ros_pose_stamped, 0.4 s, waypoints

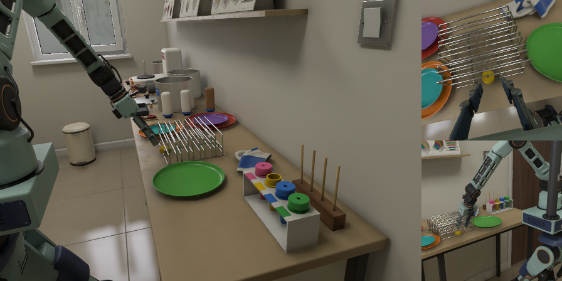R 374 406 73, 49 0 -87, 1 -100 1, 52. Base. Camera 284 -669 466, 26 89 -37, 95 -30 -5
pose: {position: {x: 0.3743, y: 0.4060, z: 0.0735}, orientation: {x: 0.967, y: 0.006, z: 0.253, w: 0.002}}
gripper: {position: 0.0520}
base: {forward: 0.0000, left: 0.0000, turn_left: 0.000}

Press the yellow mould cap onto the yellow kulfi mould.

pose: {position: {x: 0.3759, y: 0.4180, z: 0.0656}, orientation: {x: 0.966, y: -0.004, z: 0.259, w: -0.001}}
base: {forward: 0.0000, left: -0.0002, turn_left: 0.000}
